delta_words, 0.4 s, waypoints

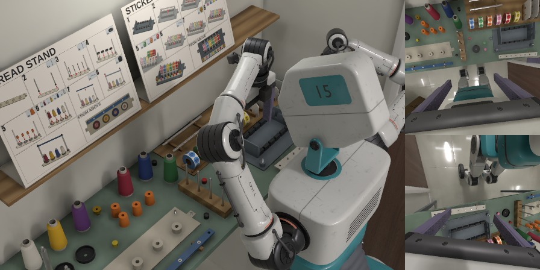R 343 1191 1460, -21 95 -23, -79 -31 -53, 128. L 119 1036 1207, 0 100 0, 64 0 77, 128. Base. Camera 1382, -1 66 75, 100 2 0

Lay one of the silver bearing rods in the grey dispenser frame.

R left 124 down 53 near 61 tipaway 8 ccw 13 tipright 8 L right 0
